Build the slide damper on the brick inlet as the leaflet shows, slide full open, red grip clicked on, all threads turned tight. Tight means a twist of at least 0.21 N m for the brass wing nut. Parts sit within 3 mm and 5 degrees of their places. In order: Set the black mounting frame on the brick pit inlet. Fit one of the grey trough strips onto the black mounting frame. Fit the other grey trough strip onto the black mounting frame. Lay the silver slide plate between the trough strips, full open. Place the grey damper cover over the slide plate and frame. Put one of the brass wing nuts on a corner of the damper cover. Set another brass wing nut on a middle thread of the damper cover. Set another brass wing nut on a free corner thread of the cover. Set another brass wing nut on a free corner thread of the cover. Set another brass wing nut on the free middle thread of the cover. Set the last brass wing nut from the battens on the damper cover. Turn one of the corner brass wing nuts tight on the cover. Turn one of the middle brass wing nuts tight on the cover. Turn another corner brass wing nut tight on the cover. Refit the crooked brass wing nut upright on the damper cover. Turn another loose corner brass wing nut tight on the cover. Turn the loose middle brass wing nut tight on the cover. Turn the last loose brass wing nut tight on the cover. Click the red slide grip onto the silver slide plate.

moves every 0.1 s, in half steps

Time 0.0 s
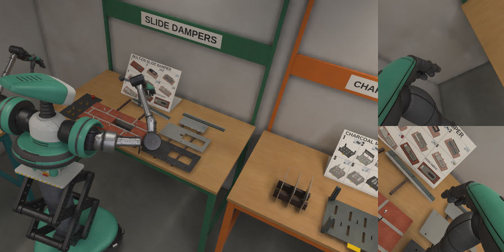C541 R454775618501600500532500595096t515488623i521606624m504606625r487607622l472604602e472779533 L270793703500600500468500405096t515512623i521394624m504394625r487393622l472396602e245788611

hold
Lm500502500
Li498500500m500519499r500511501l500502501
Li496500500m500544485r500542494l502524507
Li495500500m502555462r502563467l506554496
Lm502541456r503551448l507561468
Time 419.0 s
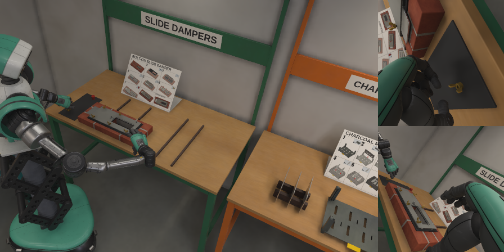C541 R447791542470577557465436568096t515492624i521602625m504603625r487603621l473598605e395762476 L319840674494571570403480513011t518472606i518436607m506456574r490460566l479461559e224761635

L497500501475528510500e506456544
L499500502477528511500i500499500e500484513
L500500500476528509500e504496508
L500498500476528509500e507494515
L499500502475528510500e514490528
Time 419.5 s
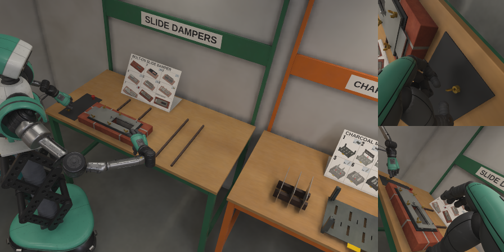C541 R447792542470577557465436568096t515492624i521602625m504603625r487603621l473598605e395762476 L319841673504584553412477542014t517473607i517433608m506456575r490460566l479461560e225755642

L499500502475530510500e521488537
L502500501475530510500e522498533
L502500501475530510500e521512524
L502500501475530510500e524528517
L500500500475530510500e526534515
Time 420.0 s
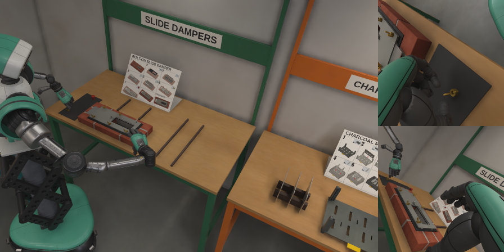C541 R447792542470577557465436568096t515492624i521602625m504603625r487603621l473598605e395762476 L320841673507594535428481567014t517473607i517433608m506456575r490460566l479461560e231757649

L502500501475528510500e531538515
L502502501475528510500e536532523
L504500501475530510500
L502502501478530509500
L503500503478526509500
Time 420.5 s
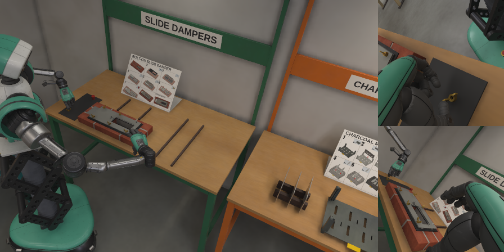C541 R447792542470577557465436568096t515492624i521602625m504603625r487603621l473598605e395762476 L320842672504599509453493588014t517473607i517433608m506456575r490460566l479461560e241762657

L502500501482520509500
L499500502490514505500
L498500499495506502500
hold
hold
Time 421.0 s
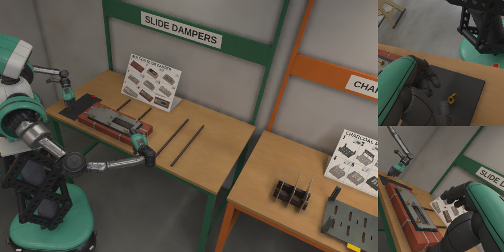C541 R447792542470577557465436568096t515492624i521602625m504603625r487603621l473598605e395762476 L320842672500600500463500593014t517473607i517433608m506456575r490460566l479461560e247761662

hold
L499504502500496500500
L501508503500490500500
L501514503500482500500
L499520502500478500500
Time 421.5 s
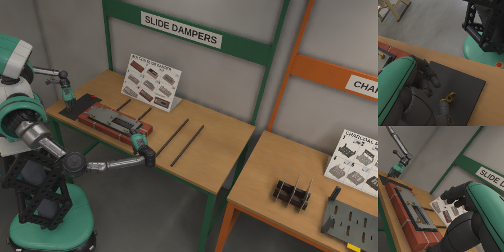C541 R447792542470577557465436568096t515492624i521602625m504603625r487603621l473598605e395762476 L320843672500600500457500590014t517473607i517433608m506456575r490460566l479461560e246762661

L499530502500484500500
L499536502500492500500
L500530500
L500520500
L500510500503500499500
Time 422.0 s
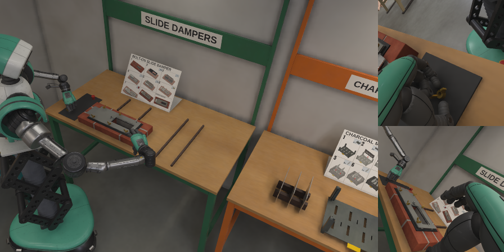C541 R447792542470577557465436568096t515492624i521602625m504603625r487603621l473598605e395762476 L320851673500600499449500586014t517473607i517433608m506456574r490460566l479461560e247767659

hold
hold
hold
hold
Lt500497500i500503500
